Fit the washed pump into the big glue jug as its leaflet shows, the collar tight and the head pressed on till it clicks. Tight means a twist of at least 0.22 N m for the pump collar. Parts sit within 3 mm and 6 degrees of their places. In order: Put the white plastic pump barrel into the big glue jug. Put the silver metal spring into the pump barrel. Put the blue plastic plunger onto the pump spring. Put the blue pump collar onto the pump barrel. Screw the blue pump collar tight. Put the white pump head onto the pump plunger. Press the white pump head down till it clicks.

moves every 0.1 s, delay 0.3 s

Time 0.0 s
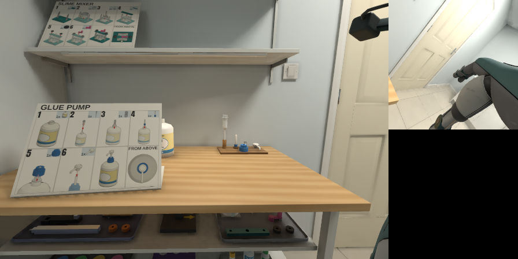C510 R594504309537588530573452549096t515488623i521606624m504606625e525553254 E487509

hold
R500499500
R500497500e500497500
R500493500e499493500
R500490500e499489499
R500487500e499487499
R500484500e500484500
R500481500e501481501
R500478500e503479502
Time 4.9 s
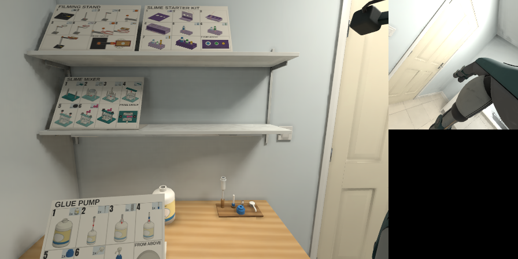C510 R594502309537588530573452549096t515488623i521606624m504606625e527551255 E487509

R500494500e500494500
hold
hold
hold
R501498500
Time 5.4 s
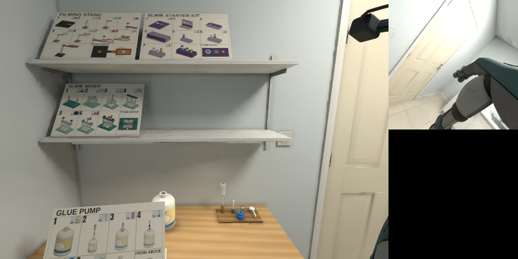C510 R594504309537588530573452549096t515488623i521606624m504606625e525553254 E487509

R500494500e501494500
R500489500e499488499
R500483500e499482499
R500478500e502479502
R501473501e508477506
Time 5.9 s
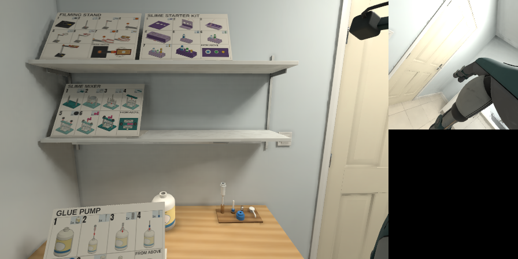C510 R594504309537588530573452549096t515488623i521606624m504606625e525552254 E487509

R501474501e507478505
R500478500e502479502
R499481499e498480499
R500480500e499480499
R501479501e500479500
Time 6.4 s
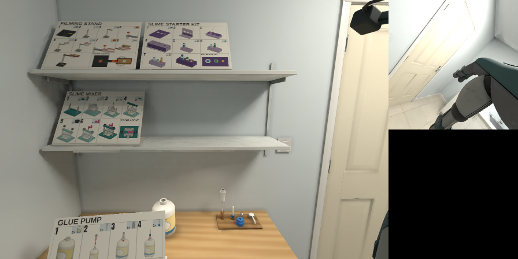C510 R594502309537588530573452549096t515488623i521606624m504606625e528552256 E487509

R500479500e500479500
R500479500e500479500
R500479500e499479500
R500479500e500479500
R500480500e499480499
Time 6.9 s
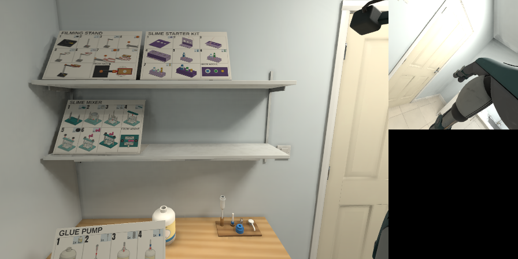C510 R594502309537588530573452549096t515488623i521606624m504606625e528551256 E487509

R500480500e500480500
R500480500e500480500
R500480500e499480499
R500483500e494480496
R500489500e492484494
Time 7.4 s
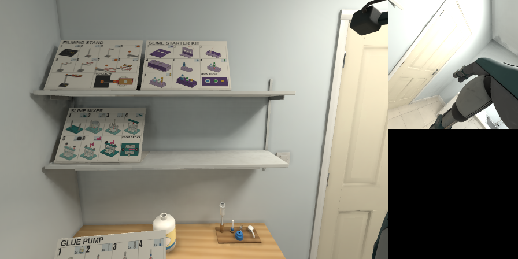C510 R594502309537588530573452549096t515488623i521606624m504606625e528551256 E487509

R500495500e495493496
hold
hold
hold
hold
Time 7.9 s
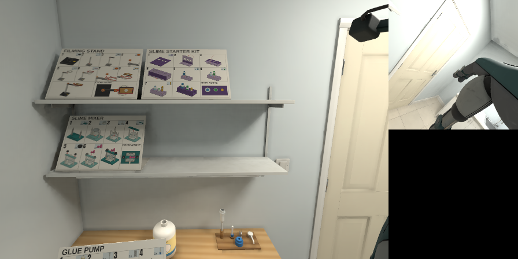C510 R594504309537588530573452549096t515488623i521606624m504606625e525553254 E487509

B501500498
B503500491
B505500479
B508500466
B512500456
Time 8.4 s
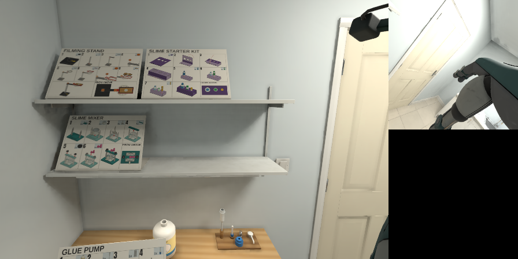C510 R594504309537588530573452549096t515488623i521606624m504606625e525553254 E487509

B515499447
R500500501 B517499438
B518499431
B520499427
R501500500 B521498423
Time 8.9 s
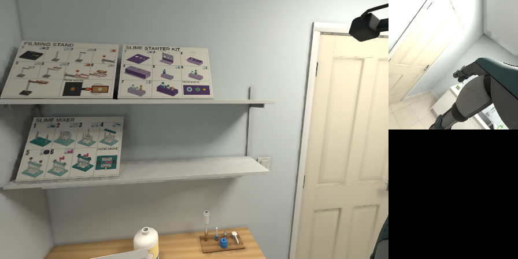C510 R594504309537588530573452549096t515488623i521606624m504606625e525553255 E487509

B521498422
B521498423
B521498425
B519499429
B518499435
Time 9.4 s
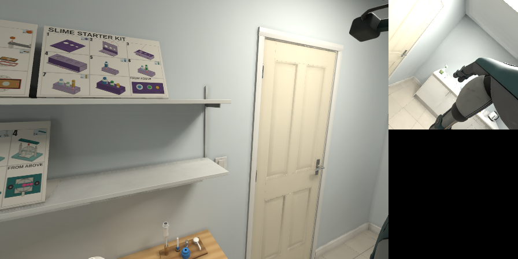C510 R594504309537588530573452549096t515488623i521606624m504606625e525553254 E487509

B516499441
B514499449
B511499459
B508499470
B505500482
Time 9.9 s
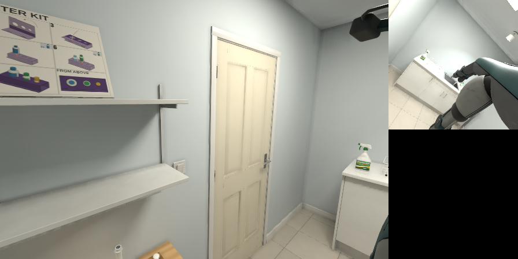C510 R594504309537588530573452549096t515488623i521606624m504606625e525553255 E487509

hold
hold
hold
R499500500
hold
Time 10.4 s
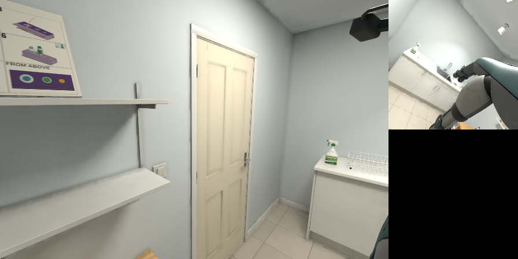C510 R594504309537588530573452549096t515488623i521606624m504606625e525553254 E487509

hold
hold
hold
E510508
E534529
E567558
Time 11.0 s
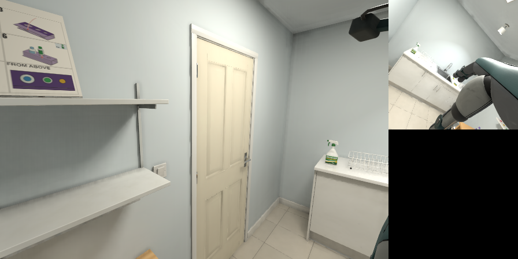C510 R594504309537588530573452549096t515488623i521606624m504606625e525553254 E487509

E599586
E621604
E627609
E616600
E589577
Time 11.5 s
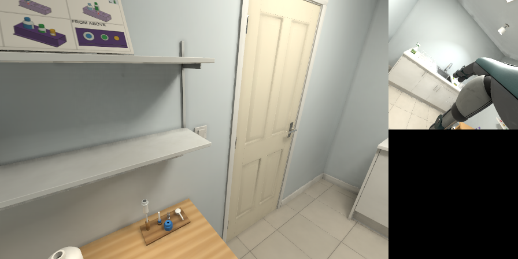C531 R621494262546588512587452514096t515488623i521606624m504606625e536543241 E512531

E554547
hold
hold
hold
hold
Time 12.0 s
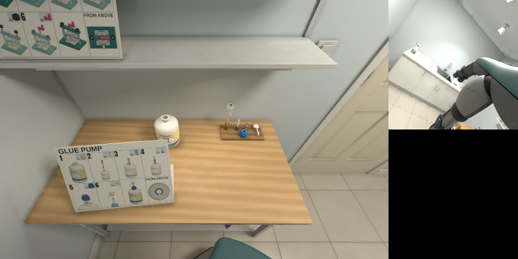C550 R627486219548588494586452481096t515488623i521606624m504606625e540535231 E533550

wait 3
Ri499500500m500491500
Ri497500500m500470494
Ri495500500m501447474
Ri495500500m502449453
Rm502469457
Rm501490474
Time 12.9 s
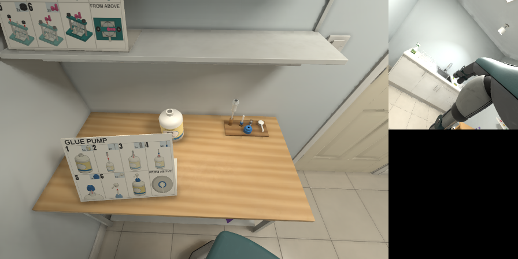C551 R627486218547588493585452480093t515488623i519606624m504586623e540535231 E534550

hold
hold
hold
hold
hold
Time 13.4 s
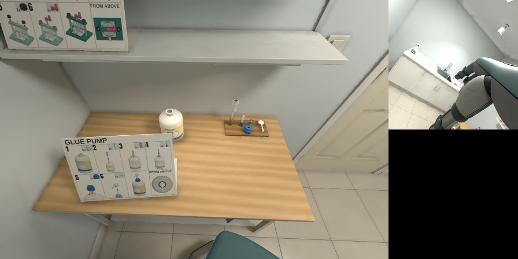C551 R627486218547588493585452480072t515488623i515605624m506544575e540535231 E534550

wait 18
R501501507501498501500t500511502i500483502
R502503517503495502500
R504506528505491503500t500514501i500485501
R505509538506488504500t500510500i500490500
R505511546508486505500t500509500i500490500
R505513550508485505500t500509500i500496500
R504515552508485506500t500509500i500496500
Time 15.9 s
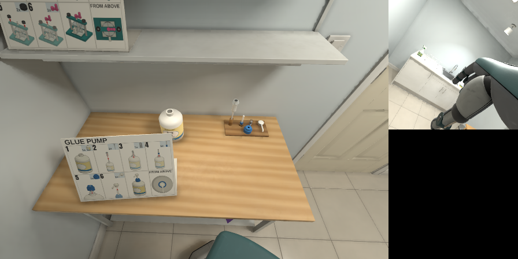C551 R628488226545589502589456486050t515501625i515588626m506544575e540534228 E534550

R503517553507485507500t500502500i500496500m500500499
R502520553507486507500t500500499i500498500
R501522553506487506500t500502500
R498523552506488506500
R497525551506489506500t500504500i500496499
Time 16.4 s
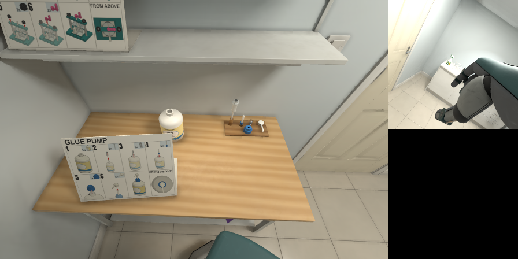C551 R629496253531592524594467505035t515511625i515579626m506544574e542534223 E534550

R497527550505490506500t500502500i500501500
R496529549504491506500i500501500
R494531547504492506500
R493532546504492506500
R492534544504493505500
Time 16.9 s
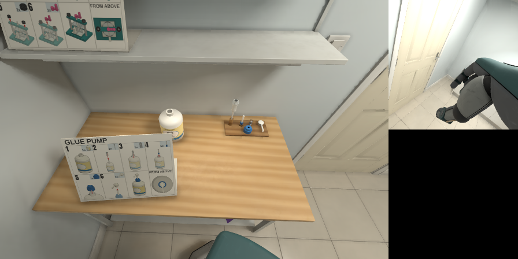C551 R628509279515592537595476522031t515514625i515578625m506544574e543534218 E534550

R491536543504494505500
R490537541503494505500
R489538539503494504500
R488540537503495504500
R487540536503495503500
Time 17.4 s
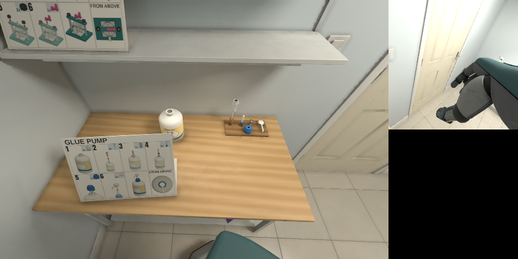C551 R624527302501590543593484532032t515514625i515579626m506544574e545534216 E534550

R486541536503495503500
R485541536503495503500
R484540536504496504500
R484539535504496504500
R483539535504496503500
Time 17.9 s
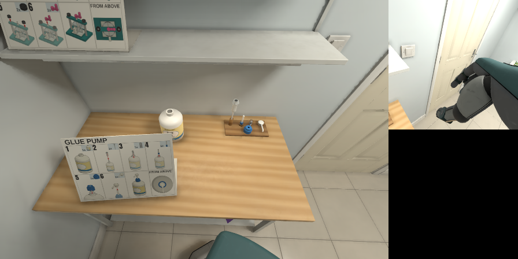C551 R618548321491588546590488541032t515514625i515579626m506544574e548534215 E534550

R482539535503496503500
R480539535503496504500
R480539535504496504500
R479539535504496503500
R479538535504496503500
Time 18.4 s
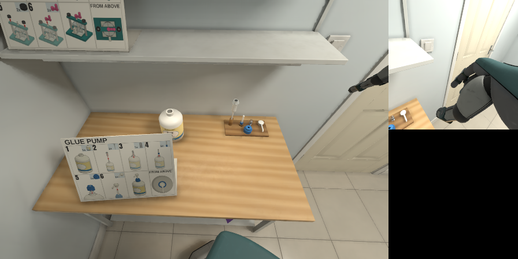C551 R609569340481585550588491547032t515514625i515579626m506544574e553533221 E534550

R478537535504496504500
R478537535504497504500
R478537534504497504500
R477537534504497504500
R476537534504497504500
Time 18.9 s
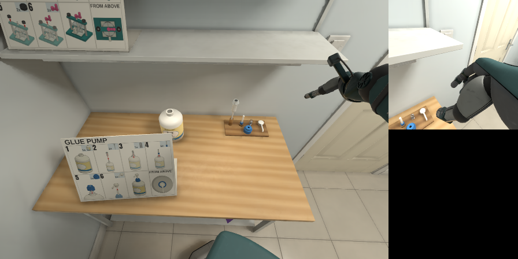C551 R598589358472580554585494553032t515514625i515579626m506544574e559533234 E534550

R476537535504497504500
R476536534504497504500
R475536534505498504500
R475536534505498505500
R475536534504498505500
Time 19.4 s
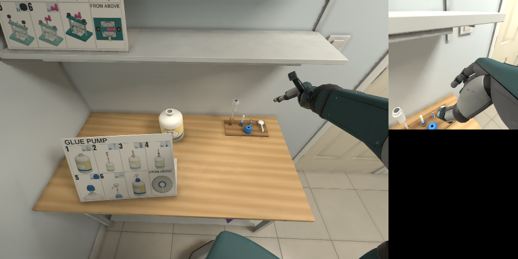C551 R584611379463574557582496558032t515514625i515579626m506544574e563537253 E534550

R475535534504498504500
R475534533504498504500
R477532530504498504500
R480528527504499504500
R485520520503499503500
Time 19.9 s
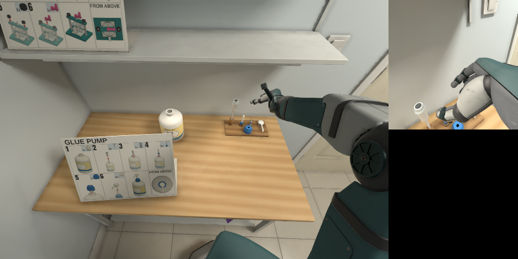C551 R572627395456567560579499561032t515514625i515579626m506544574e563547274 E534550

R491513513502499502500
R495506506
hold
hold
hold
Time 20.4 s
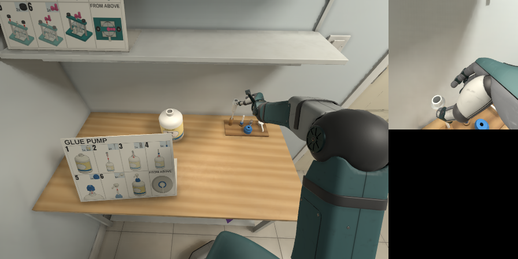C551 R563639406451562561578500563032t515514625i515579626m506544574e562555285 E534550

R500505505
R499510510
R497514514
R495515515500499500500
R494513513500499500500
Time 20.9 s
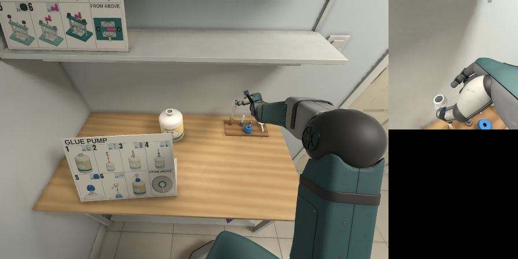C551 R563641408451562561578500563032t515514625i515579626m506544574e562557287 E534550

R495510510500499500500
R497505505
hold
hold
hold
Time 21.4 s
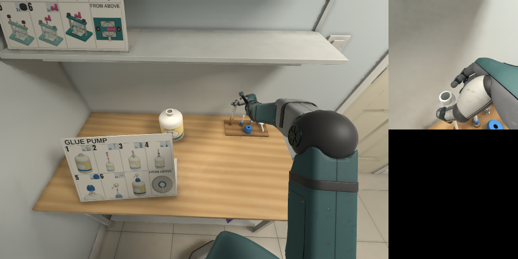C551 R560647414450562560577500564032t515514625i515579626m506544574e561564292 E534550

R499501501t500505500i500495500
R499501502
R499501502t500505500i500495500
R499501501t500505500i500494500m500500501
R499501500t500505500i500494500
Rt500505500i500494500
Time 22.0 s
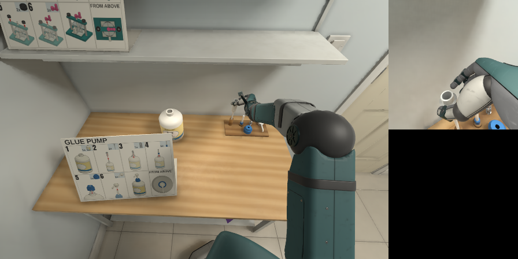C551 R560647415449562560577500564025t515519625i515575626m506544574e561564293 E534550

Rt500505500i500494500
R500500500t500505500i500494500
Rt500505500i500494500
R500500501500500500500t500504499i500496499
Rt500509498i501491498m500500498
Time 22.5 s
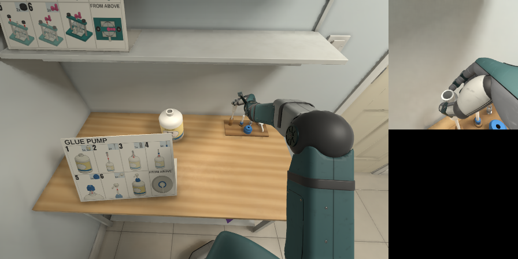C551 R559647415449562560577500564014t516525625i516566626m506543575e561564293 E534550

R500501500t500511497i501490497m500500497
Rm500500497
Rt500511497i501490497m500500497
R500500500t501513496i502488496m500500497
R500493500i502487496m500500497
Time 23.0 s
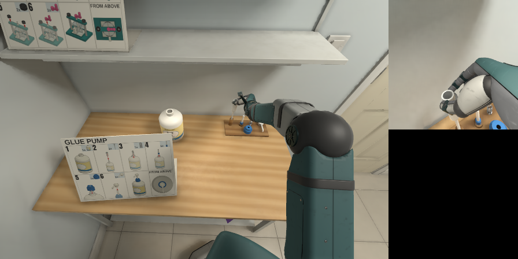C551 R559647415449561560577500564010t516528624i516563625m506544572e561564293 E534550

R500485500m500500497
R500475500t500509498i501491497m500500497
R500469500m500500497
R499465499m500500497
R495465498501499500500m500500497
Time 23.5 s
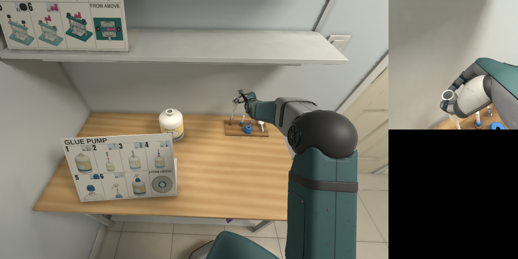C551 R559641415449562560577500564009t516529624i516563625m506544568e561562291 E534550

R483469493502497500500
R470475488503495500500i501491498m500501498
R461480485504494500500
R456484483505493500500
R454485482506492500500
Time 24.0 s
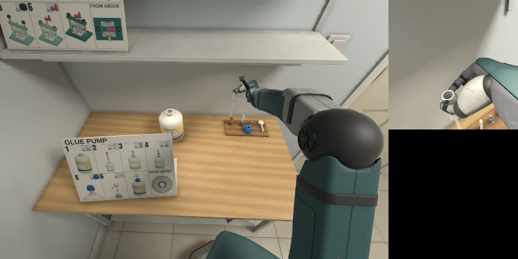C551 R553625412447560560574498567010t516529624i515563625m506544564e558554283 E534550

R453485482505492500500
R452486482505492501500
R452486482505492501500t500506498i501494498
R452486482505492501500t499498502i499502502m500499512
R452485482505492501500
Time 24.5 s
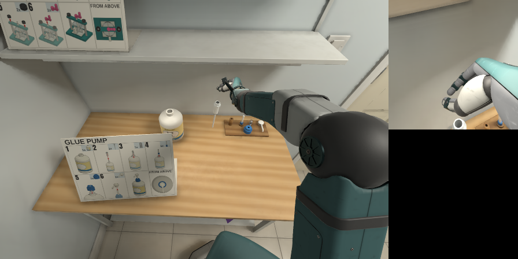C551 R529616403439554558565491576000t516537622i516555623m506545563e552547275 E534550

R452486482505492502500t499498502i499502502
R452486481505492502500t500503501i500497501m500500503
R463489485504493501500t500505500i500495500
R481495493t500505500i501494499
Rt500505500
